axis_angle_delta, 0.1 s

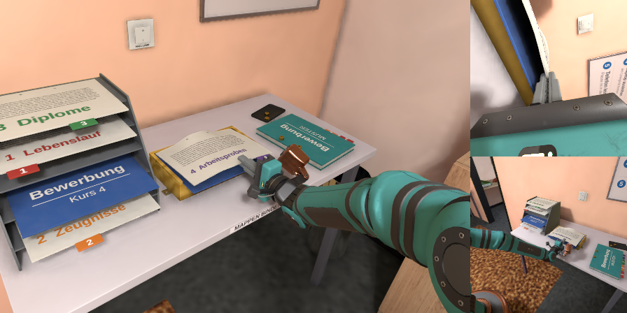R 798 -411 87, 100 -9 0, 0 0 100, 3. Base. Camera 270 199 641, 56 -61 -56, -70 -71 8

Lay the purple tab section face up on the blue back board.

position: -0.3 -0.1 0.0; rotation: 0.26 -0.73 -0.63 0.1; gripper: 0.0
base: 0.0 0.0 0.0
